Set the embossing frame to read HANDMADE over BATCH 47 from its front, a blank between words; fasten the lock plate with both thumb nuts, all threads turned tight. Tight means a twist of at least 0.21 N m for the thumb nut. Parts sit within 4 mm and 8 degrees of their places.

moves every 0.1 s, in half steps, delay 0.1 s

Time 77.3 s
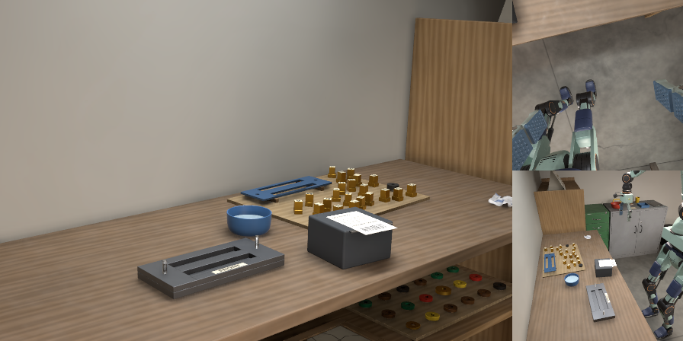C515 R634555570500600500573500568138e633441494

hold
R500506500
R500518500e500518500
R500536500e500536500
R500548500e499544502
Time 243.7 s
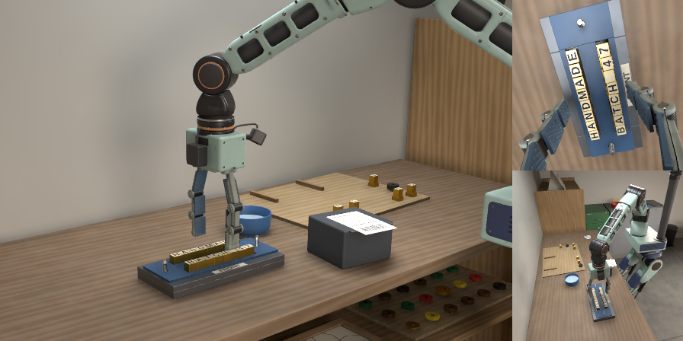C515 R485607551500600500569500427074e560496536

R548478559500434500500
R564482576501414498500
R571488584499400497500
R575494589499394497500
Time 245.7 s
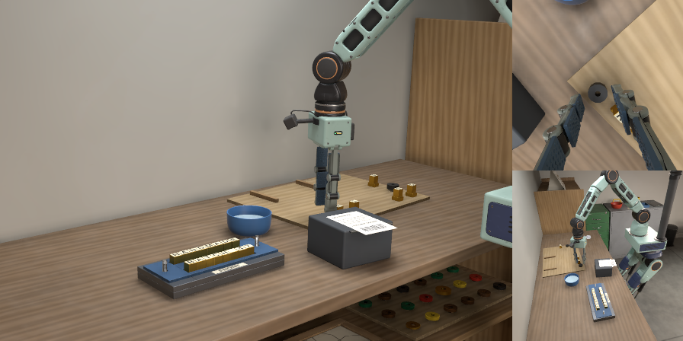C515 R540611616500600500472500596042e596480588

R503520499500548500500
R503528499501536498500
R500526500500512500476
R499516502502502501500
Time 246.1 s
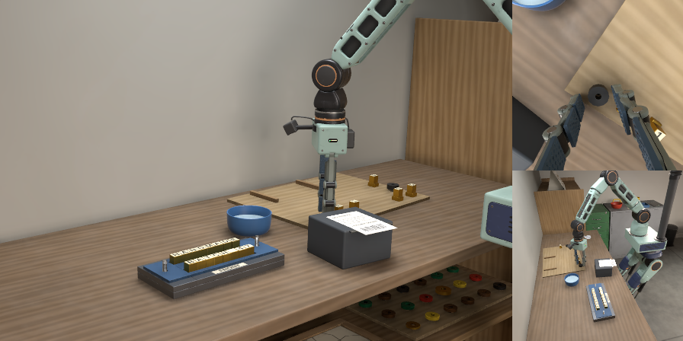C515 R540614615501600500494500600042e593481588

hold
R501500498
hold
hold
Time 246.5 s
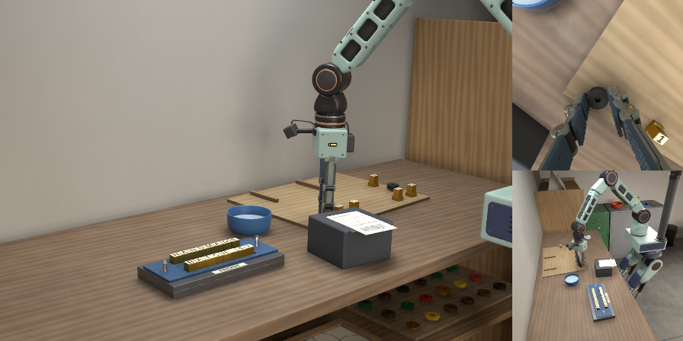C515 R540616616500600501495499600028e592482588

R500494500
R500468500
R499440497500498500500
R492436489498486499500
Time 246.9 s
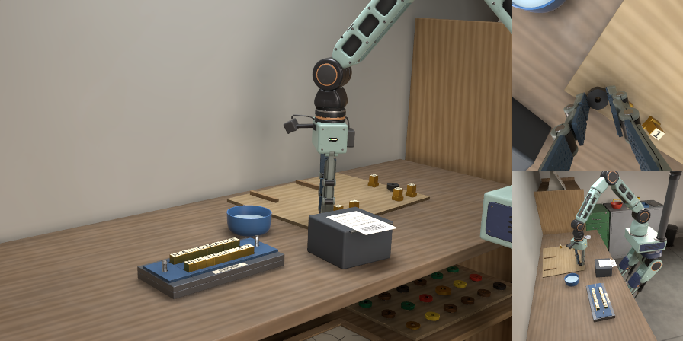C515 R540614616500600501495499600028e593480587

R481450476498470499500
R465464455498442499500
R451470434500416500500
R442482420500400500500
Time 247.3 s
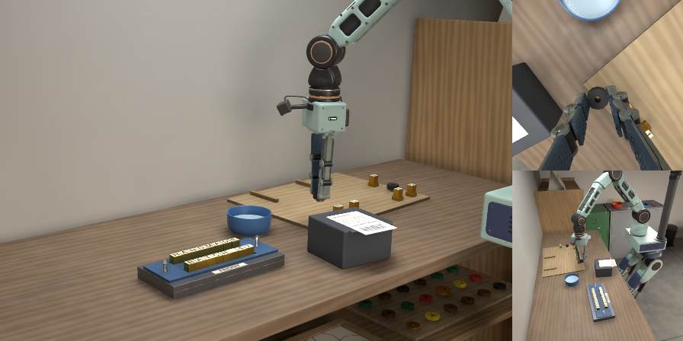C515 R536602610500600500471500596028e597476583

R438492416500394500500
R436496415498394499500
R435494412497390501500
R437498413499390502500
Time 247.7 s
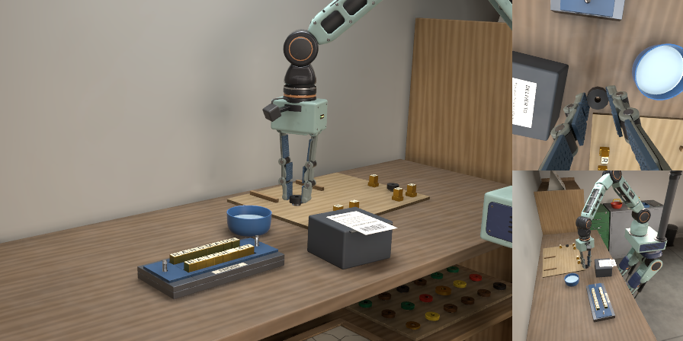C515 R521599590501600500408501538028e592478582

R437502413499390502500
R441514419500400500500
R448524428499408502500
R460528443499430502500
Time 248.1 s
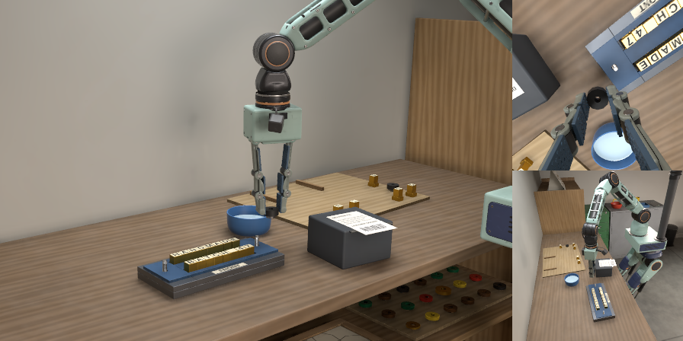C515 R508601572501600501408501460028e583485583

R477524466499458502500
R490514484499480502500
R496504495
hold
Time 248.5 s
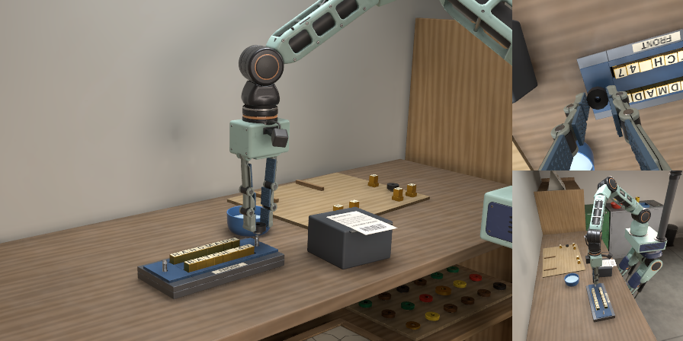C515 R503605566500600501423501436028e577491582

hold
hold
R502504501
R501506503500502500500
R499510502500514500500
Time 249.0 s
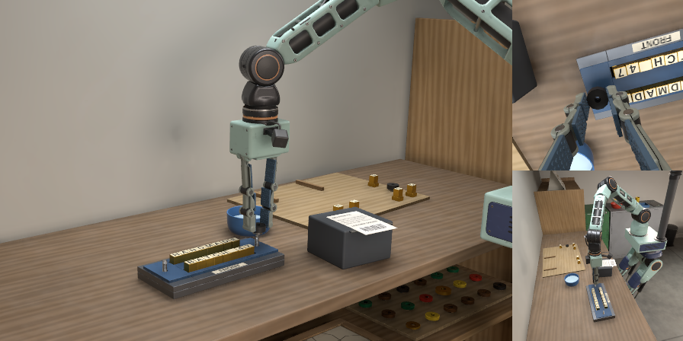C515 R503605566500600500423500437028e577492583

R500510500500530500500
R500510500500536500500
R500512500500534500500
R500512500501520498500
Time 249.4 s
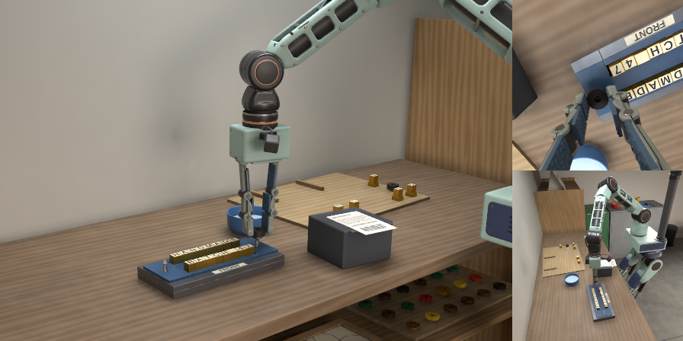C515 R503608566500600500411500454028e576492581

R500512500
R500510500500502500500
R502510501
R502506501
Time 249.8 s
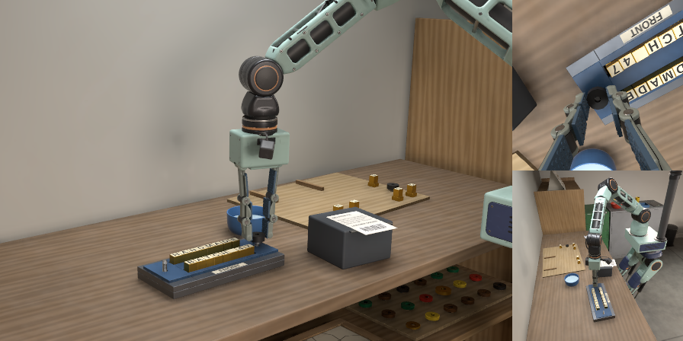C515 R503610566500600500408500460028e575492580

hold
hold
R502506501501534498500
R502506501501572498500
R502506501501596498500
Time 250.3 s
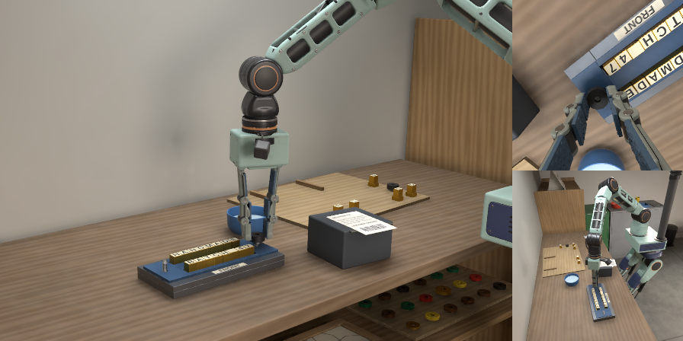C515 R503610566500600500405500469028e574492580

R502506501501606498500
R502504501501612498500
R501504503500614500500
R501504503501612498500
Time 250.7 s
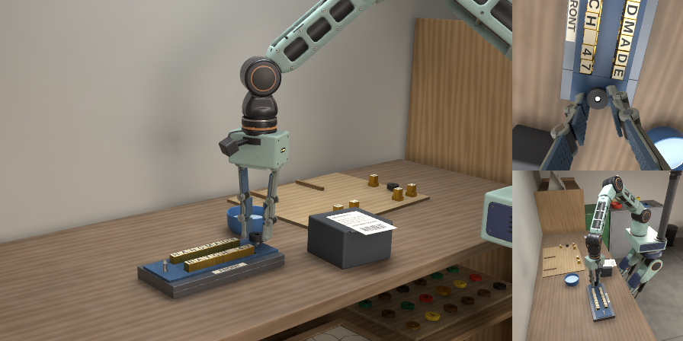C515 R503610566500600500415500553028e573489573

R501504503501614498500
R501502503501612498500
R501502503501612498500
R501502503503612499500
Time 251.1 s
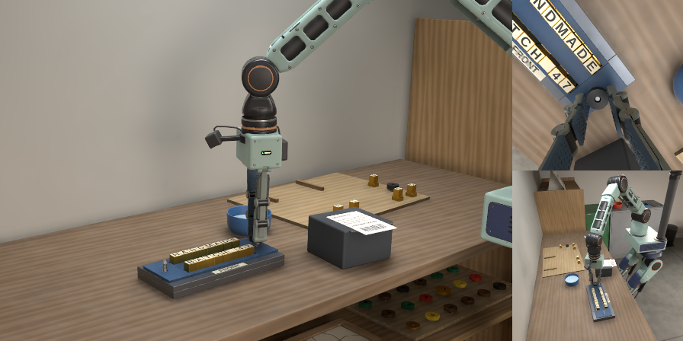C515 R503610566500600500473500596028e572487565

R501502503503610499500
R501500503502612501500
R501500503503612499500
R501500503503610499500
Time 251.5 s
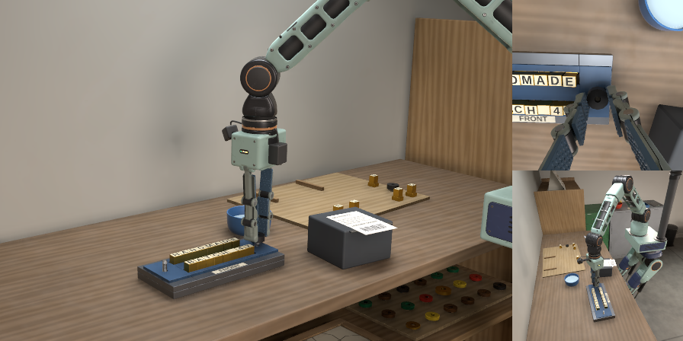C515 R503610566500600500563500578028e571485557

R501500503503612499500
R501498503503612499500
R501498503503610499500
R501498503503610499500
